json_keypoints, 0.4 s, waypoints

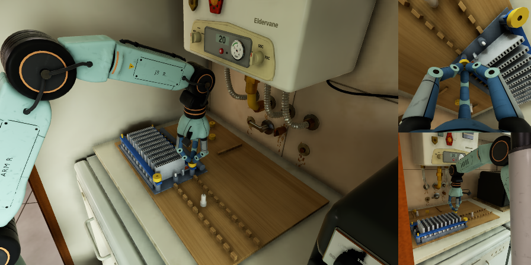R 486 19 83, -2 3 -100, -23 97 4, 5, tips 0 -11 146, 9 5 147, -9 5 146. Base. Camera 119 -526 580, 50 69 -53, 82 -58 1
{"arm": {"points": [489.1, 14.5, 203.3, 489.1, 6.2, 82.9, 483.2, 31.0, 83.9], "thumb": [0.0, -10.9, 146.4], "index": [9.2, 5.2, 146.6], "middle": [-9.3, 5.4, 146.5]}, "base": [0.0, 0.0, 0.000]}

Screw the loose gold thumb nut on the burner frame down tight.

{"arm": {"points": [489.0, 13.8, 203.7, 497.9, 12.8, 83.3, 474.9, 24.2, 84.3], "thumb": [0.0, -10.8, 146.8], "index": [8.9, 5.3, 146.4], "middle": [-9.5, 5.3, 147.0]}, "base": [-0.1, -0.1, 0.000]}
